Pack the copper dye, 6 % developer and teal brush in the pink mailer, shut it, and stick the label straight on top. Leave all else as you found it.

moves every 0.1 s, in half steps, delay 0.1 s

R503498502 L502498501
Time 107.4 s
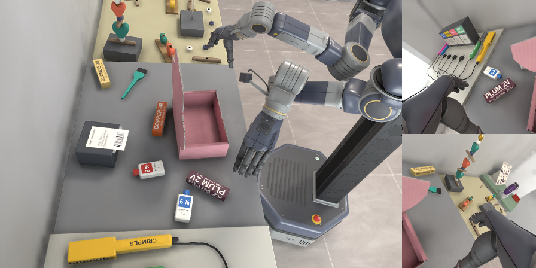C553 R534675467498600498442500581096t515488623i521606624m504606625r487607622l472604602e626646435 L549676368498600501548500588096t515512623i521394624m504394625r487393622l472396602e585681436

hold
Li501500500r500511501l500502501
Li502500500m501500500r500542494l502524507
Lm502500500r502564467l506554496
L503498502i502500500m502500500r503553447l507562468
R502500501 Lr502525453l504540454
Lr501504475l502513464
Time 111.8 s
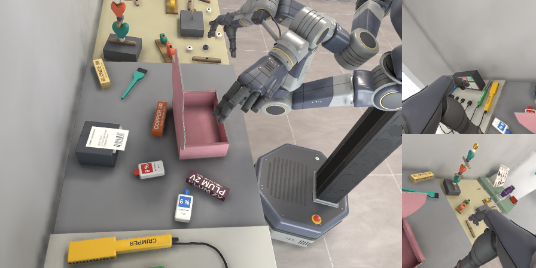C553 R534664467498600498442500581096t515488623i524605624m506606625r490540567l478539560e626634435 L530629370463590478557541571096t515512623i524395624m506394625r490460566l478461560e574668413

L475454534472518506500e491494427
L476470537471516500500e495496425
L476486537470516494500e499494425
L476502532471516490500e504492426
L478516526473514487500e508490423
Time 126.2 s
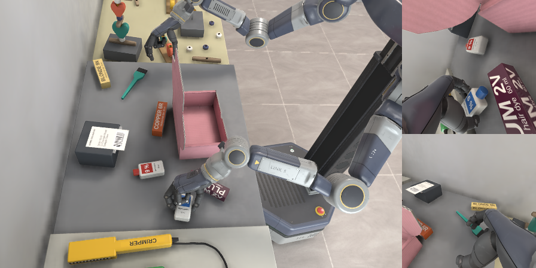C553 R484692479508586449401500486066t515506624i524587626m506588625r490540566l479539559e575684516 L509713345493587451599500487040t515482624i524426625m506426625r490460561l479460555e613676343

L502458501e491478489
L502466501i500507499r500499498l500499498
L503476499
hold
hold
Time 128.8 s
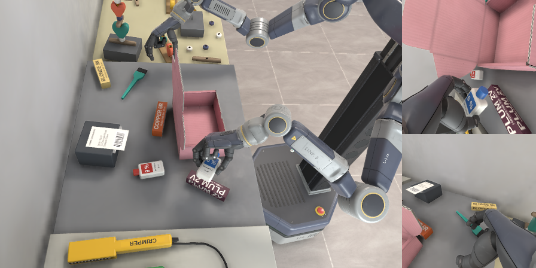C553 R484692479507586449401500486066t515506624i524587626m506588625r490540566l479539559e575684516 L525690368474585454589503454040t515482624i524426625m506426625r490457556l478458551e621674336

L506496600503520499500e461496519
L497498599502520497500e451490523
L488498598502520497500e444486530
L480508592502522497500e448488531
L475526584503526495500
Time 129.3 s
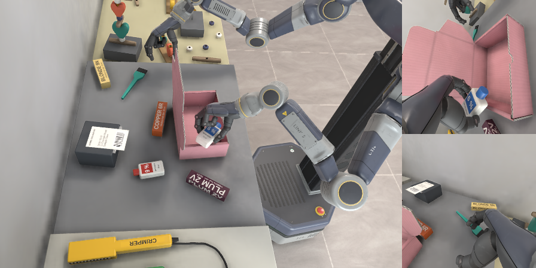C553 R484692479507586449401500486066t515506624i524587626m506588625r490540566l479539559e575684516 L524689395467586462579502438040t515482624i524426625m506426625r490457556l478458551e609672342

L481550564502528497500t502486498m499506499
L489576534501526498500
L499584509501520498500
L504572493500514500500
L505552489500508500500e522516496
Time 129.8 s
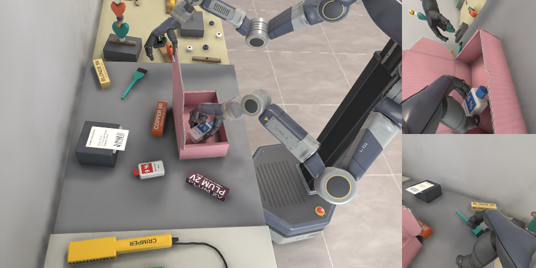C553 R484692480507586449401500486066t515506624i524587626m506588625r490540566l479539559e575684516 L520707407463588470563500422040t516482624i524426625m506426625r490457556l478458551e607677348

L503532495e511508498
L503518499e504504501
L503510499
hold
hold
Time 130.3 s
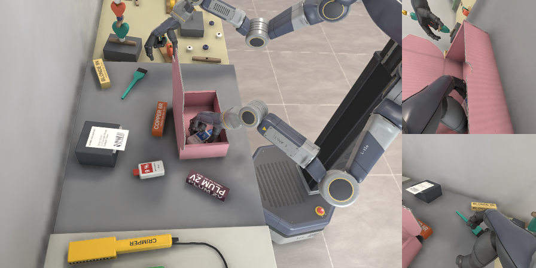C553 R484692480507586449401500486066t515506624i524587626m506588625r490540566l479539559e575684516 L520714406462588471561500421040t516482624i524426625m506426625r490457556l478458551e610679347

hold
Lt500493499i499503499m500503499
Lt499500500i500501500m500501500
Lt500502500i500498500m500498500
Lt500503500i500497500m500497500
Lt500503500i500496500m500496500
Lt500506500i500493500m500493500r500501502l500501501
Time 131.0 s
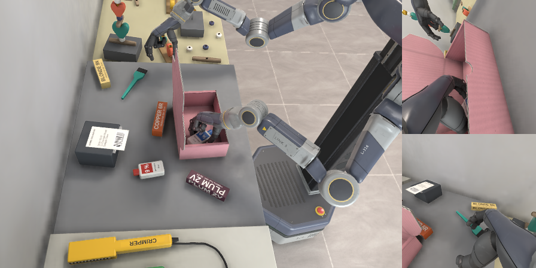C553 R484692480507586449401500486066t515506624i524587626m506588625r490540566l479539559e575684516 L520714406462588471561500421044t516484625i524425625m506425626r490457556l478458551e611679347

Lt500504500r501503503l501503503
Lt499503500r500502506l501502505
Li500499500r500501504
Lr500500503l500500502
Lr500500502l500499503
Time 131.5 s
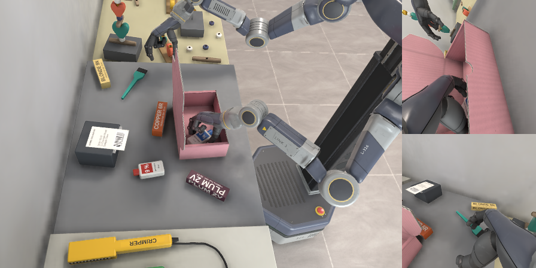C553 R484692480507586449401500486066t515506624i524587626m506588625r490540566l479539559e575684516 L520714406462588471561500421056t516489625i524417625m506418625r490460560l479461555e611679347

Lr500500502
Lr500500502
Lr500500502l500500502
L503494499r500500502
L503486499r500500502
L503472499l501501501
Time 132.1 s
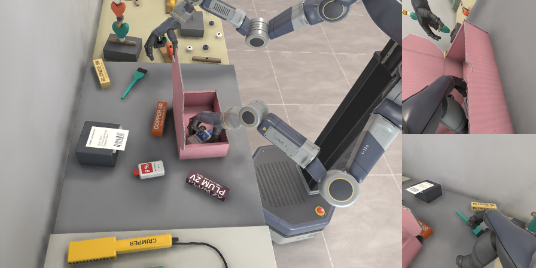C553 R484692480507586449401500486066t515506624i524587626m506588625r490540566l479539559e575684516 L520714406462588471561500421057t515489625i524417625m506418625r490460565l478460559e610679347

L502456501
L502444501
L503440499
L501450498
L501464498
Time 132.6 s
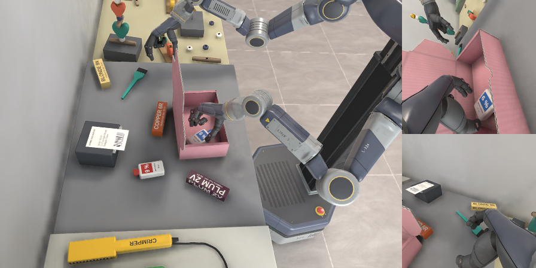C553 R484692480507586449401500486066t515506624i524587626m506588625r490540566l479539559e575684516 L520702406462588471561500421057t515489625i524417625m506418625r490460566l479461560e607674346

L503480499
hold
L502498501
hold
hold
L501492498501498498500t500492500i500508500m500509500
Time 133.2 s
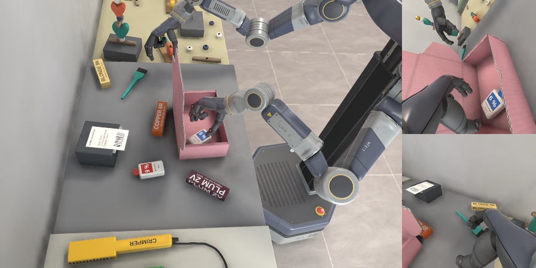C553 R484692480507586449401500486066t515506624i524587626m506588625r490540566l479539559e575684516 L520697406462588471561500421057t515489625i524417625m506418625r490460566l479461560e605672345

L502484497503494495500t500488500i500512500m500512500
L502474497504490491500t500488500i500512500m500512500
L503462499506486487500t500489500i499512500m500511500e471468504
L507450507508480484500t500491500i499506500m500505500
L510444514508474484500t500496500i500505500m500505500
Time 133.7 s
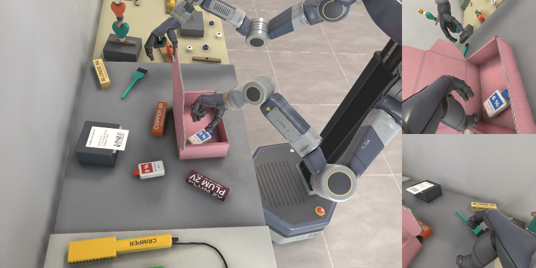C553 R484692480507586449401500486066t515506624i524587626m506588625r490540566l479539559e575684516 L521693406469591471566499425034t515478625i524429626m506430626r490460566l479461560e601668346

L510456521506468487500t500500499m500501500
L509472526504466491500t500496499i500504499m500504499r500500499l500500499
L510484528504466493500t500498500i500501500m500501500r500500501
L509490526503466495500
L509496526502464497500r500500501
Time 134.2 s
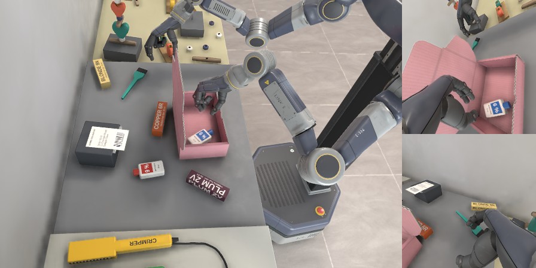C553 R484692480507586449401500486066t515506624i524587626m506588625r490540566l479539559e575684516 L524682412490595472585494448019t515471624i524437625m506437625r490460565l479461559e591661353

L512502529502464497500e475488534
L517508533504466498500
L521512533502466501500
L526520537501464503500
L531526540501464506500
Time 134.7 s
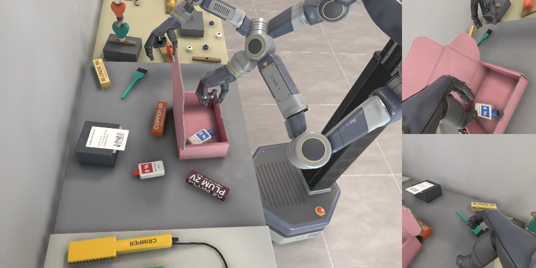C553 R484692480507586449401500486066t515506624i524587626m506588625r490540566l479539559e575684516 L527683421501596473598493479020t515471625i524436626m506436626r490460566l479461559e585659363

L534534539500466507500
L533542537500468507500
L526550527500472507500
L516552516501480506500e507522519
L508546506501490503500
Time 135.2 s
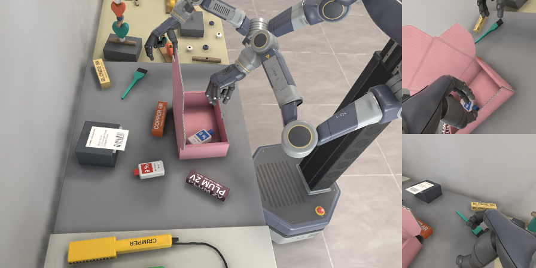C553 R484692480507586449401500486066t515506624i524587626m506588625r490540566l479539559e575684516 L535694431504597474599499511020t515471625i524436626m506436626r490460566l479461559e584666375

L504536501
L503524499
L502514497
L502506497
hold
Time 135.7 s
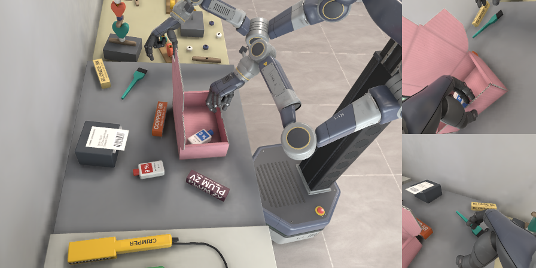C553 R484692480508586449401500486066t515506624i524587626m506588625r490540566l479539559e575684516 L536703432504597474599500515020t515471625i524436626m506436626r490460566l479461559e586669376

L503498499
hold
Lt500495500i500505500m500505500
Lt500494500i500506500
Lt500494500i500506500m500506500
Lt500495500i500506500m500506500
Lt500495500i500506500m500506500
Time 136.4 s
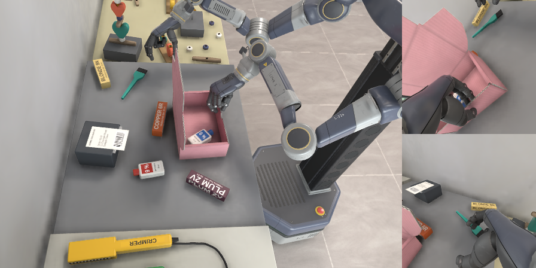C553 R484692480507586449401500486066t515506624i524587626m506588625r490540566l479539559e575684516 L536703432504597474599500515010t515466625i524441626m506441626r490460566l479461559e586670376

Lt500495500i500506500m500506500
Lt500495500i500505500m500505500
Lt500497499i499503499m500502499
Lt501492497i498504498m500503498r500500498l500500499
L502500497t501487495i498506497m500505496r500500497l500500497
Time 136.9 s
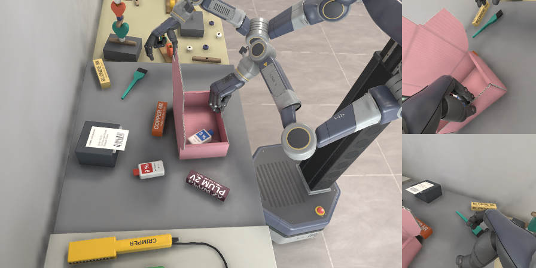C553 R484692480507586449401500486066t515506624i524587626m506588625r490540566l479539559e575684516 L536703432504597474599500515000t515462625i524447626m506447627r490460566l479461559e586669376

Lt501486494m500506496l501500497
Lt501486495i499507497m500507497r500500497
Lr500500497l501499498
Ll500500498
Lr500500497l500500498
L505498496500502500500r500500497l500500498
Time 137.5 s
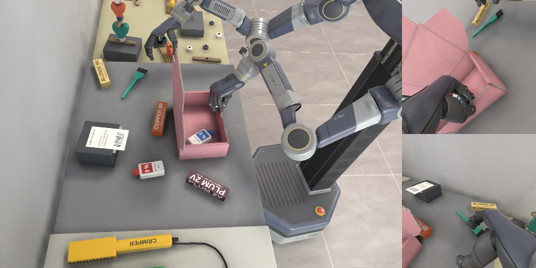C553 R484692480507586449401500486066t515506624i524587626m506588625r490540566l479539559e575684516 L536703431504597474599500515000t515461624i524448625m507448626r490460561l479461555e586670376

L510498492500506500500
L517498485500510500500r500499497l500499498
L523498479502514501500
L527498474502518501500
L528498473500518500500r499499499l500499499
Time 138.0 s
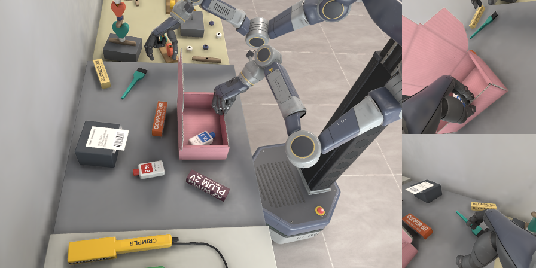C553 R484692480508586449401500486066t515506624i524587626m506588625r490540566l479539559e575684516 L540703428501597475600500506000t515461624i524448625m507448626r491459557l479460552e588671371

L528500473500518500500
L526500472500520500500e524500453
L526498472500520500500t502486495r500499499l500499499
L526498472500518500500
L526498472500518500500
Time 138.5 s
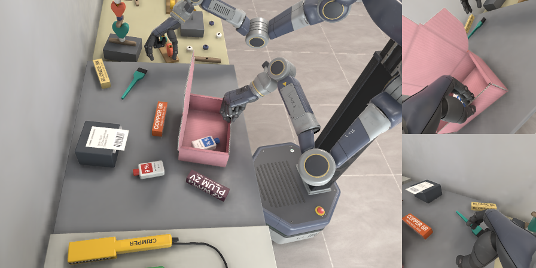C553 R484692480508586449401500486066t515506624i524587626m506588625r490540566l479539559e575684516 L546703421497597474599501489000t515461624i524448625m507448626r490459557l478459551e595673358

L526500472500520500500
L523500472500518500500
L519498474500516500500
L515498481499512497500
L511498488501508498500
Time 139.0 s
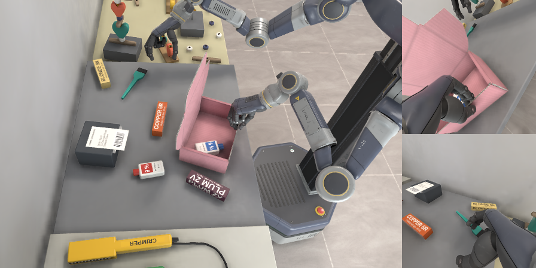C553 R484692480507586449401500486066t515506624i524587626m506588625r490540566l479539559e575684516 L552703414492597475596501472000t516461624i524448625m507448626r490458556l478458551e606674347

hold
L504500498500500500500
hold
hold
R502500489 L502498501
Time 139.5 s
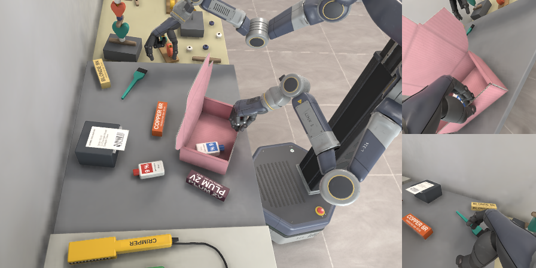C553 R484692480507586449401500486066t515506624i524587626m506588625r490540566l479539559e575684516 L553703412492597476595500469000t516461624i524448625m507448626r490458556l478458551e608674345

R502502475
R503506456
R504510440
R504514421
R503516408
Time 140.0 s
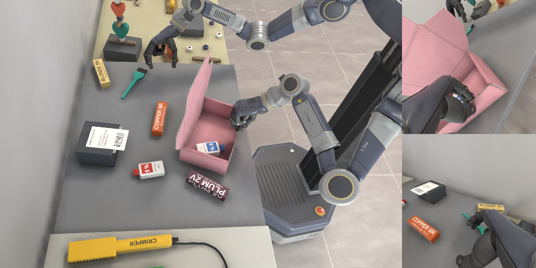C553 R484694470508586449401500486066t515506624i524587626m506588625r490540566l479539559e575686512 L553703412492597476595500469000t516461624i524448625m507448626r490458556l478458551e608674345

R503518401
R504520400
R504518400e489494466
R504516404
R504514418 Lt502486495i498506498m498507496r500499500
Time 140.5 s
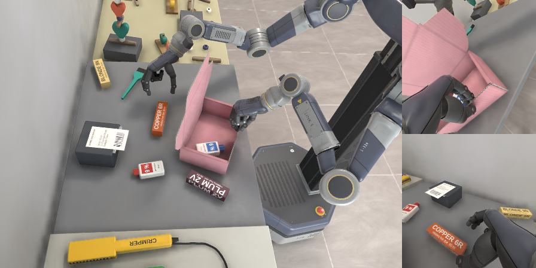C553 R485699443508586449401500485066t515506624i524587626m506588625r490540566l479539559e573686503 L553703412492597476595500469000t516461624i524448625m507448626r490458556l478458551e608674345

R503512435
R502508453
R503504471
hold
hold
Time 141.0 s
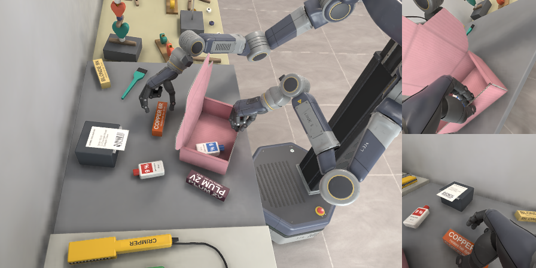C553 R485703426508586449401500486066t515506624i524587626m506588625r490540566l479539559e571685495 L553703412492597476595500469000t515461624i524448626m505448625r490457556l478458551e608674345

R502498501
hold
Rt500505500i500497500m500496500
R503504502i500496500m500495500
R504514501502498501500t500505500i500496500m500495500
R503526499t500505500i500496500m500495500
R503534499t500504500i500495500m500495500
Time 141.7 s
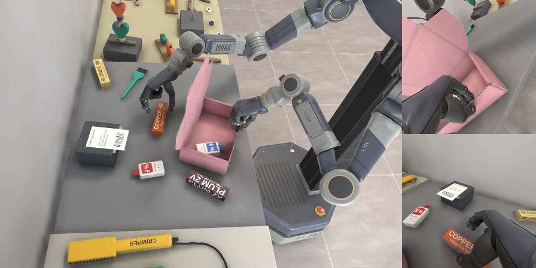C553 R485704427508586449401500485058t515511624i524584626m506583625r490540566l479539559e572685495 L553703412492597476595500469000t515461624i524448626m505448625r490457556l478458551e608674345

R503534502t500504500m500495500
R503530502t500504500i500495500m500495500
R502522501t500504500i500495500m500495500 Lt502486495m500506497
R503514499t500504500i500495500m500495500
R503506499t500504500i500494500m500495500
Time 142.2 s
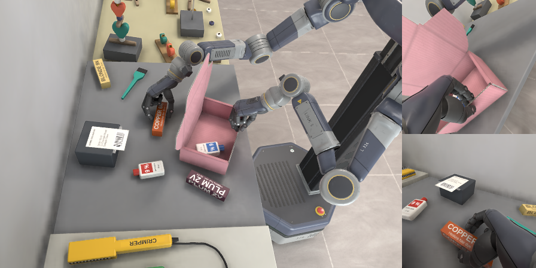C553 R485713427508586449401500485045t515517624i524577626m506576625r490540566l479539559e574687495 L553703412492597476595500469000t515461624i524448626m505448625r490457556l478458551e608674345

Rt500504500i500494500m500495500
Rt500504500i500494500m501495500
Rt500504500i500494500m501495500
Rt500499500i500499500m500495500
Rm500495500
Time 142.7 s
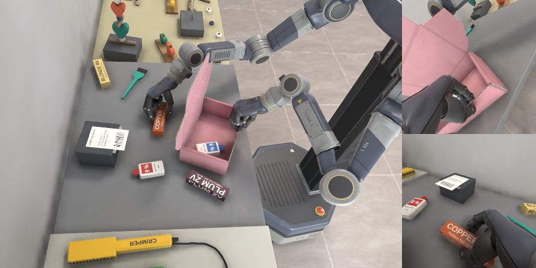C553 R485714427508586449401500485034t515521625i524570626m506569625r490540566l479539559e574688495 L553703412492597476595500469000t515461624i524448626m506448625r490457556l478458551e608674345

Rt500502500i500497500m500499500
Rt500508499i500495499m500499499r500500499
Rt500513498i499493498m500498498r500500497l500500498
Rm500497498l501500497
R502496501t501511498m500496499r500500497
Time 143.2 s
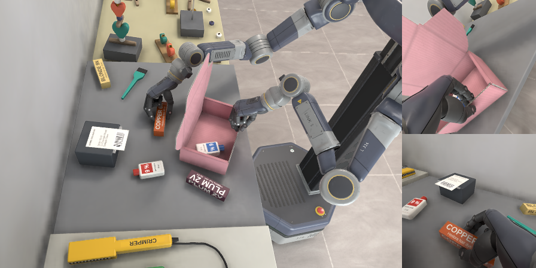C553 R485714427508586449401500485032t515520625i524568626m507566625r490540566l479539559e574688495 L553703412492597476595500469000t515461624i524448626m506448625r490457556l478458551e608674345

R502490501r500500497l501501497
R502478501r500500497
R502468501
R503460499t502510498i500493499m499495498r500500497l500500498
R503458499
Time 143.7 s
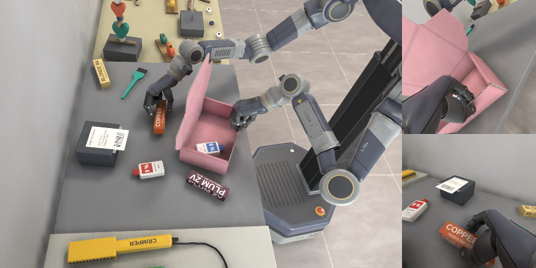C553 R485710427508586449401500485031t514522624i523568625m507566625r490540561l479540555e573687495 L553703412492597476595500469000t515461624i524448626m506448625r490457556l478458551e608674345

R502466501
R502478501m500496499r500501498l500501498
R502488501
R503494499
Rr500501499l500501499
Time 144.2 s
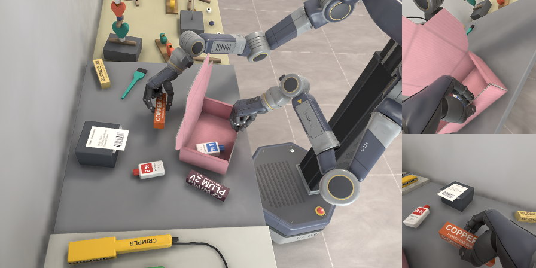C553 R485703427508586450401500485031t515521624i524568626m506566625r490541558l479541552e571685495 L553703412492597476595500469000t515461624i524448626m506448625r490457556l478458551e608674345

hold
R503498502 Lt501487495
R505496511497502501500t503510498r499501499 L501498503500498500500t500488496i499505498m500505497
R506494521497504501500 L498498503500496500500t500489496
R507490536496506499500 L492500512499492502500m500505498
R509488554494510501500e517516528 L488500518499488502500
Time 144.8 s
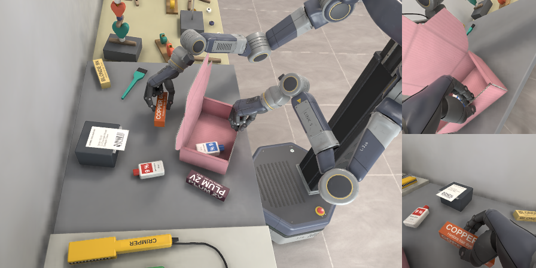C553 R485702428507585448401499486031t515521624i524568626m506566625r490542556l478542551e573686496 L553703412492597476595500470000t515461624i524448626m506447625r490457556l478458551e607674345

R512486573494512498500 L484498523500484500500t501490497i499504499
R513484585494514498500 L482498527500484500500
R514480591494518498500 L479498527500484500500m500505498
R516480592494518498500 L481498526500482500500
R518480592496518499500 L481498526500482500500m500504498e467490538
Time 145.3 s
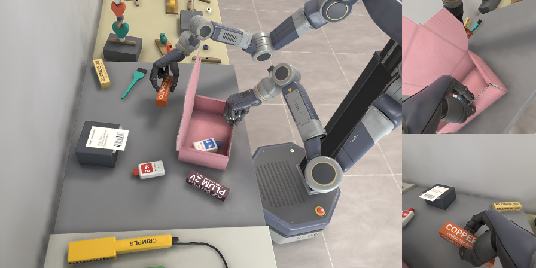C553 R488698449500582443400500500031t516521624i524568626m506566625r490542556l478542551e580692504 L548703419496597475599500484000t515461624i524447626m506447626r490457556l478458551e599674355

R521480591497516501500 L481498526500482500500e468488537
R522480589499514502500 L481500526500484500500
R521480584502512501500 L479500524499484502500
R517482572503510499500 L479498524501482503500
R513486557504508498500 L480498523502482501500
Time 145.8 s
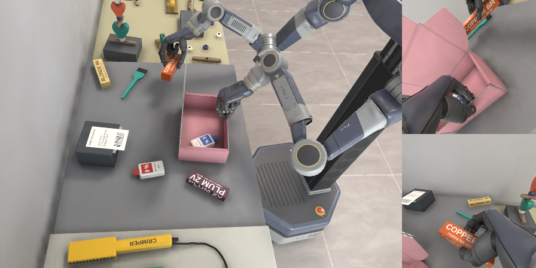C553 R493693474490581442401499515031t516521624i524568626m506566625r490542556l478542551e588696510 L542703426500597474600500501000t515461624i524447626m507447626r490457556l478458551e590672366

R511490538 L481500518500486500500
R506494523501502498500 L484498516500488500500
R503496509 L489498512500490500500
L493498507
hold
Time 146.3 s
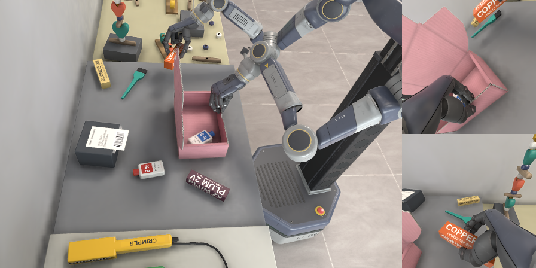C553 R495691484489582444402500519031t516521624i524568626m506566625r490542556l478542551e589696512 L537703431504597474599500514000t515461624i524447626m507447626r490457556l478458551e586670375

hold
hold
L503500499500498500500
hold
R504496498
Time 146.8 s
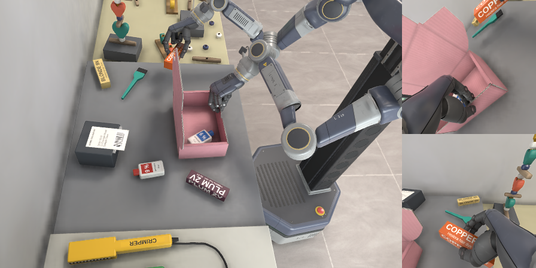C553 R495691484489582444402500519031t516521624i524568626m506566625r490542556l478542551e589696512 L536703432504597474599500515000t515461624i524447626m507447626r490457556l478458551e586670376

Rt501510498i498493498r500501500
hold
hold
Lt501495499i499502499m500502499
Lt500501500i500501500m500501500
L504498498t500502500i500498500m500498500
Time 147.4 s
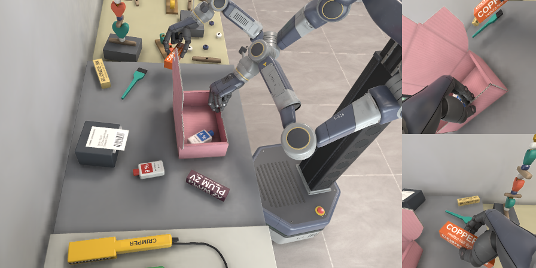C553 R495691484489582444402500519031t515521624i523568626m506566625r490543556l478542551e589696512 L536703432504597474599500515000t515461625i524447626m507447626r490457556l478458551e586670376

Lt500503500i500497500m500497500
Lt500503500i501493501m500496500
L501498498t500507500i500489501m500492500r500501502l500501501
Lt500512500i499487500m500486500r500503503l501502505
Li499488499r500502506l500502504
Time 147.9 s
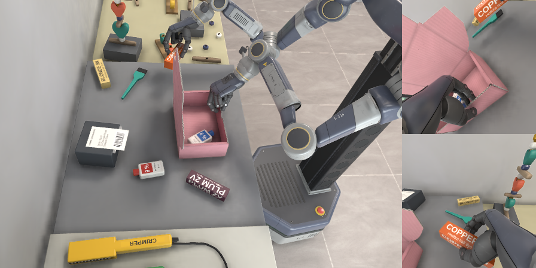C553 R495691484489582444402500519031t515521624i523568626m506566625r490543556l478542551e589696512 L536703432504597474599500515013t515468625i525439627m507441626r490458557l478459551e586670376

Lt500506500i499494499r500501504l501502506
Li500498499r500500503
Lr500500502l501501504
Lr500500502
Lr500500502
Lr500500502
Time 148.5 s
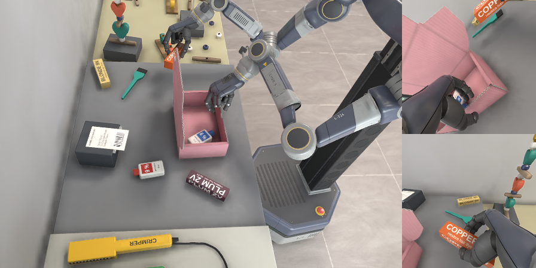C553 R495691484489582444402500519031t515521624i523568626m506566625r490543556l478542551e589696512 L536703432504597474599500515030t515476625i524431625m507430626r490460564l479461559e586670376

Rt500510499 Lr500500502
hold
hold
L503498499
L503494499
L503488499
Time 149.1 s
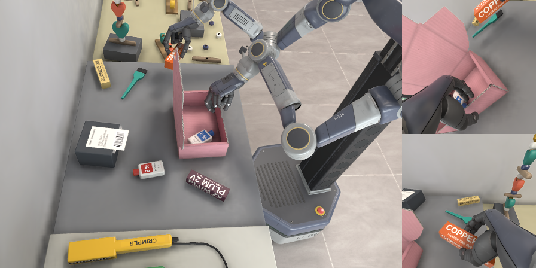C553 R495691484489582444402500519031t514521625i523567626m506566625r490543556l478542551e589696512 L536703432504597474599500515030t515476625i524431625m507430626r490460566l479461559e586670376

R507496497 L503476499
R516492494501502503500 L501462498
R532488488501502506500 L498450484507498500500e492480483
R548482482501502506500t502511498i500494499 L492442458517494499500e503484459
R562474464500504507500 L486434435526492501500e516496443
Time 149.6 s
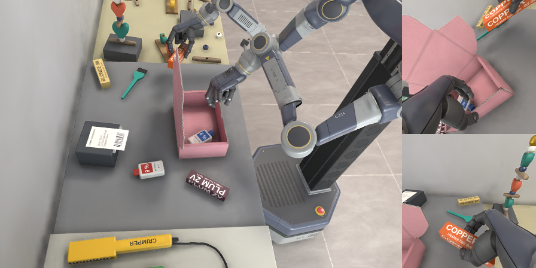C553 R500689482487582444402498520031t514521625i523567626m506566625r490543556l478542551e592698511 L535694430505597478599499517030t515476625i524431625m507430626r490460566l479461559e584667375

R571470444497504508500 L485432425533490501500e523500436
R562474426496502507500 L484432420535488502500e528502437
R543480411493500503500 L483432417536486504500e530502443
R528484401493500500500 L484438412536488504500
R518488397497502498500e474492485 L484446408536490504500
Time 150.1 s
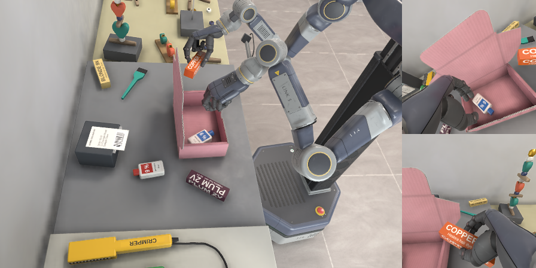C553 R514682463481579441403493523031t514521625i524568626m506566625r490543556l478542551e600703505 L530675409503599511596494526030t515476625i524431625m507430626r490460566l479461559e591666359

R515492395501504496500 L483456402536492507500
R512500395503506495500 L481468399536492507500
R510520401507510493500 L478480399536492507500
R510546413508516491500t503510498 L478494403535492509500
R509570432507520490500 L476508414533490508500e539526485
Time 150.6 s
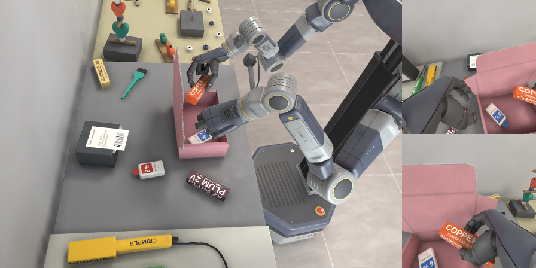C553 R517685435481582445404498529031t514521625i524568626m506566625r490543556l478542551e591700498 L524666383495590544595490531030t515476625i524431625m507430626r490460566l479461559e602672348

R506586451506524492500 L472522426533488508500
R500590464506528494500 L471530442529486510500
R494584472506530499500 L472536460525488509500
R493564481504524501500 L476534474519492508500
R497538493502512501500e496498495 L483526486511494505500
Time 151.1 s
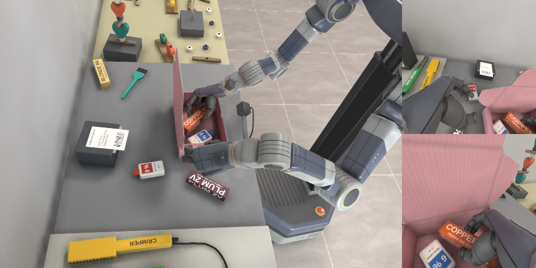C553 R517708423473586456415500552031t516521624i524568626m506566625r490543556l478542551e593701490 L515673367483573567592487537030t515476625i524431625m507430626r490460566l479461559e611680348

R502518501500504500500 L492516494505496503500
R502510504 L497504501
L501500503
hold
hold
hold
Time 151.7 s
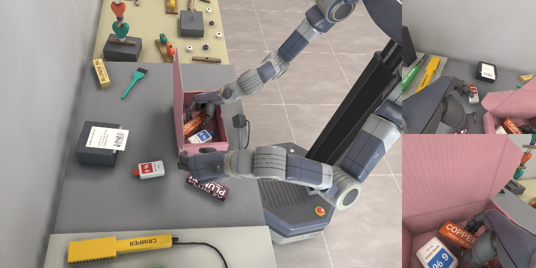C553 R516713422472586457416500555031t516521624i524568626m506566625r490543556l478542551e593701490 L513676365480570569591488539030t515476625i524431625m507430626r490460566l479461559e612682349

hold
hold
R501498506 L502496504
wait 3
Rt500505499i499496499m500498499
Rt499500500i500499500m500499500
